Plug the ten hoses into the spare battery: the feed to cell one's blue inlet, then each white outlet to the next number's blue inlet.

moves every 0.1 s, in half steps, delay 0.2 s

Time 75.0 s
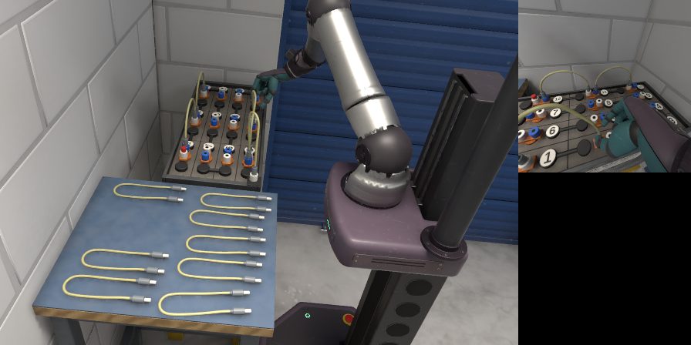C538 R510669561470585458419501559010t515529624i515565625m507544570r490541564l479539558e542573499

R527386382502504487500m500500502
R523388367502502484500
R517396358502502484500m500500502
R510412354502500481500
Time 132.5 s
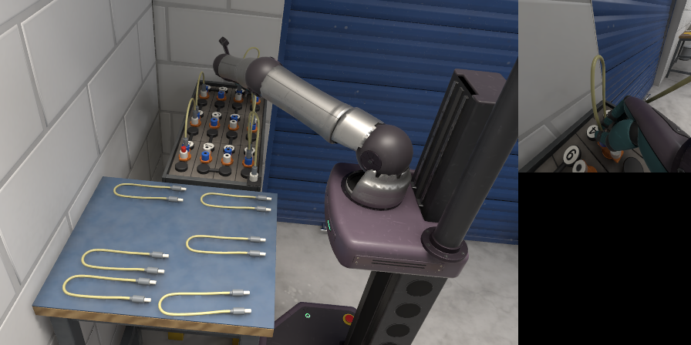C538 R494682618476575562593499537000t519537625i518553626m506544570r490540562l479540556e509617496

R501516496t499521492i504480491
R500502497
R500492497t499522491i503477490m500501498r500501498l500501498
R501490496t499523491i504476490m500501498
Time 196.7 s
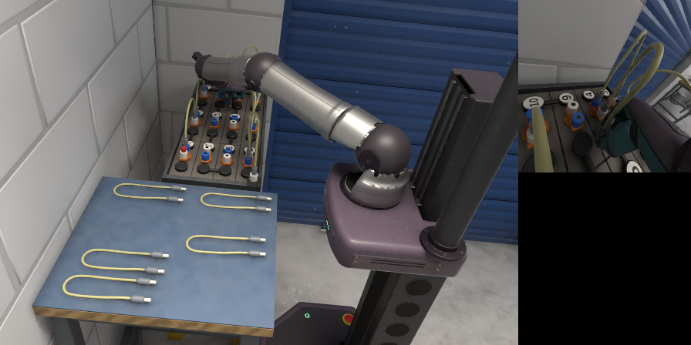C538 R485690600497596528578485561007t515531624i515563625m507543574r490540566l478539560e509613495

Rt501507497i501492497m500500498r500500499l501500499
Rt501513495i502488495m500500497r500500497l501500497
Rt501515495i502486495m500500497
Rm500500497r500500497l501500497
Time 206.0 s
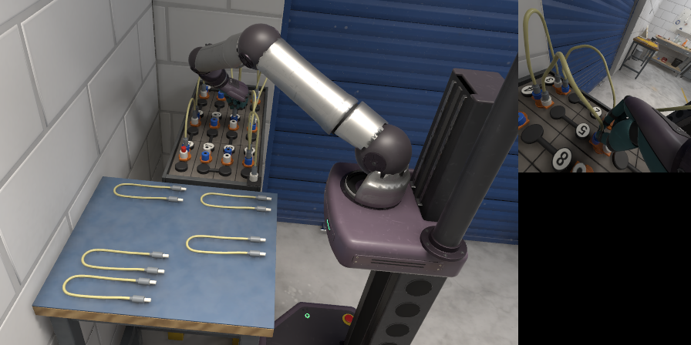C538 R491679569496595530599500513000t516538625i516555626m506544572r490540564l479539558e504591479

R498554493m500500497r500500497l500500498
Rm500500497r500500497l500500498
R498544496
R500530497m500500497r500501498l500501498
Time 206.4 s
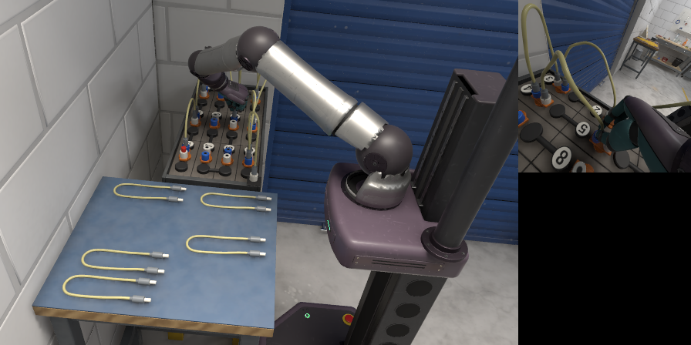C538 R491681569497595531599499513000t516539624i517555626m506544568r490540561l479540555e504592479

R501516498
R501506498
R503498500m500501498r499501499l500501498
R503498500
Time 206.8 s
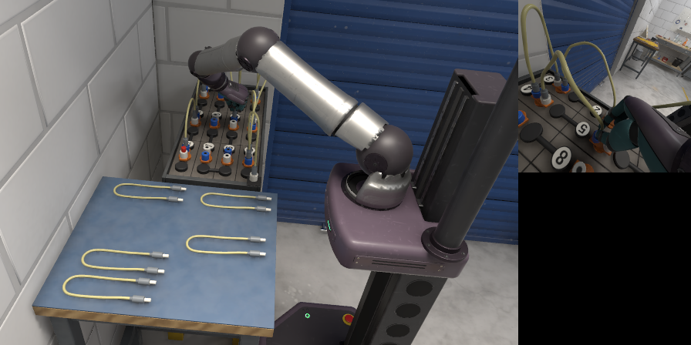C538 R491681569497595531599499513000t516539624i517555626m506544564r490541558l478541552e504592479

hold
Rr500501499
hold
Rr500501499
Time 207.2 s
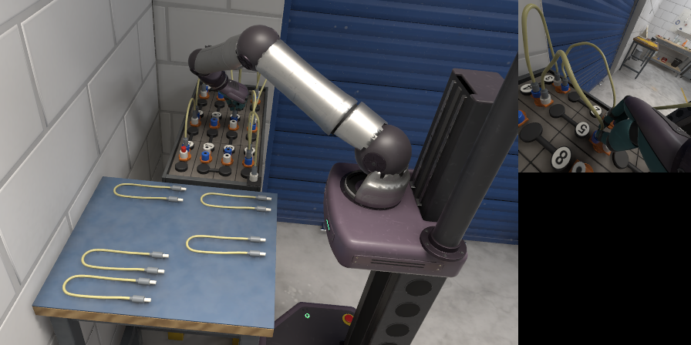C538 R491680569497595530599500513000t516539624i517555626m506545563r490542556l478542551e504592479

hold
R502500497t501521492r500501500
R501498486498498499500t501514495i502485494m500500502r500499502l500499501
R499496472498498496500t500500499i500499498m500499507r500498507l501497504
R494494448496494495500t499490500i498509499r500498505l501497509
R487492425495492494500t499489500i498510499m500498508r500499507e493468457
R479490399494488495500t499490500i498509500m500500502
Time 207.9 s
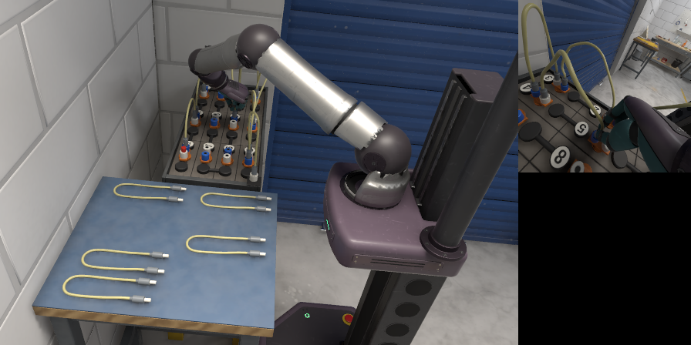C538 R491680568497595530599499514000t516539624i518557626m506544565r490541558l478541552e504591478

R472490381492486494500i499504500m500500502r500499503
R467492362492482494500t500499500i499500500m500500502r500500502
R460494347490480493500m500500502r500500501
R459496336489476492500m500500502
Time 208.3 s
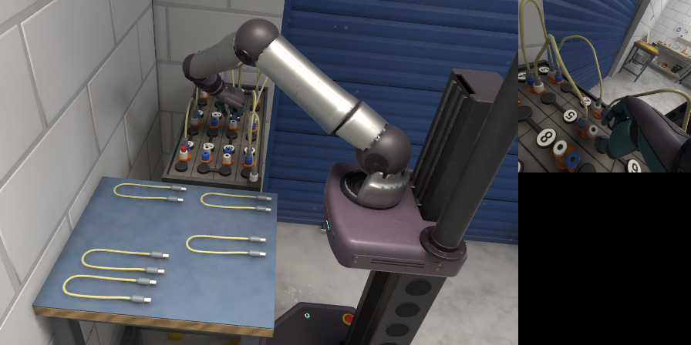C538 R488679555498596526598497519012t515528624i515566625m506543571r490540565l479539560e503585470

R457498332490476490500m500501501e501458406
R458502330488474489500
R455504331490474487500
R455506331488472486500
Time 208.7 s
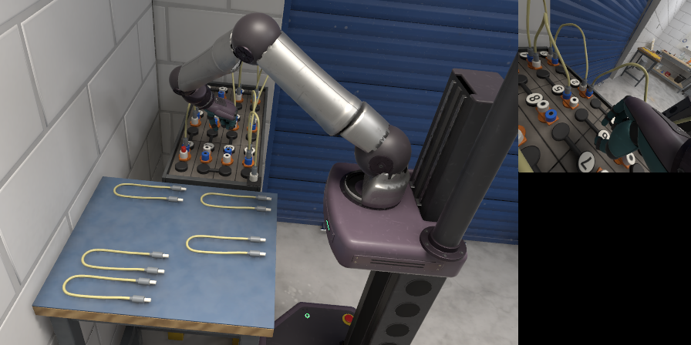C538 R482679531499598522595494530011t515528624i515565625m507543574r490540566l479539560e502577455

R455506331488472486500
R455506331488472486500e501492426
R457508332486472485500e502498431
R457508332488470483500e500504434
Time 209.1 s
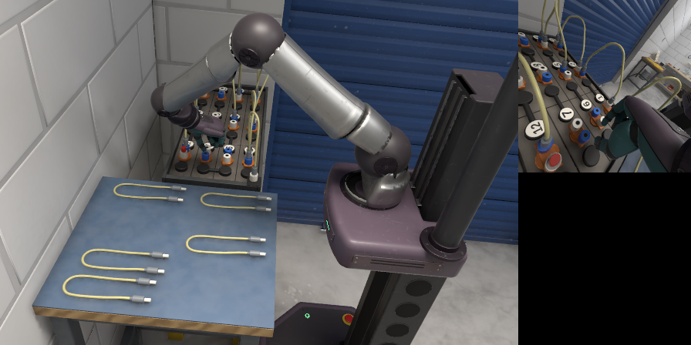C538 R475679505503599516589490544011t515528624i515565625m507544574r490540566l479539560e502574441

R457510332488468483500
R457510332486466482500
R458510330485466484500
R458510330483464482500
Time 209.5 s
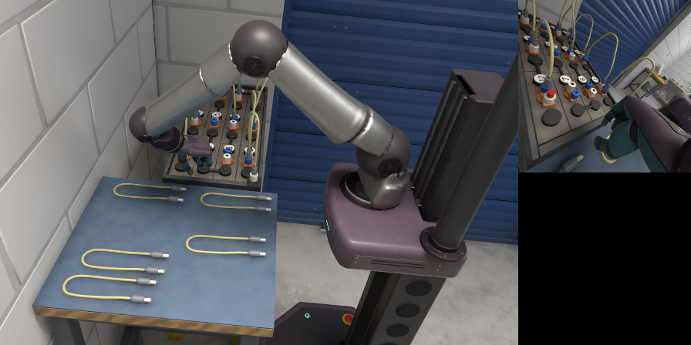C538 R468681479509599511580486558011t515528624i515565625m507544574r490540566l479539560e503574431

R460510331483462482500
R461510330483458480500e491534443
R461510330481456478500
R462510331480452477500
